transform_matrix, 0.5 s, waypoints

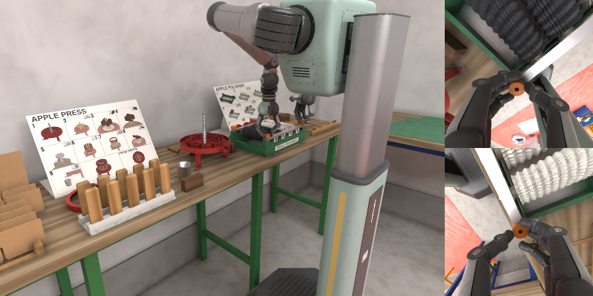R 329 -408 113, 0 0 -100, 95 -32 0, 23, tips 0 -17 144, 23 10 144, 0 23 147, -23 5 142. L 334 -102 110, 0 0 -100, -74 -68 0, 23, tips 0 17 145, 23 -6 142, 0 -23 147, -23 -14 145. Base. Camera -423 928 499, 67 -66 -34, -70 -71 -1
right matrix: 0.316 0.949 -0.004 0.329 0.949 -0.316 -0.003 -0.408 -0.004 -0.003 -1.000 0.113; gripper: 0.023; thumb: 0.000 -0.017 0.144; index: 0.023 0.010 0.144; middle: 0.000 0.023 0.147; ring: -0.023 0.005 0.142
left matrix: 0.677 -0.736 -0.003 0.334 -0.736 -0.677 0.003 -0.102 -0.004 0.000 -1.000 0.110; gripper: 0.023; thumb: 0.000 0.017 0.145; index: 0.023 -0.006 0.142; middle: 0.000 -0.023 0.147; ring: -0.023 -0.014 0.145
base: 0.000 0.000 0.000

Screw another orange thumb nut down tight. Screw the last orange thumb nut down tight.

right matrix: 0.319 0.948 -0.002 0.330 0.948 -0.319 -0.004 -0.410 -0.005 -0.001 -1.000 0.120; gripper: 0.030; thumb: 0.000 -0.022 0.143; index: 0.023 0.015 0.144; middle: 0.000 0.027 0.146; ring: -0.023 0.010 0.142
left matrix: 0.673 -0.740 -0.001 0.334 -0.740 -0.673 0.005 -0.103 -0.004 -0.002 -1.000 0.119; gripper: 0.029; thumb: 0.000 0.021 0.145; index: 0.023 -0.010 0.142; middle: 0.000 -0.027 0.147; ring: -0.023 -0.019 0.146
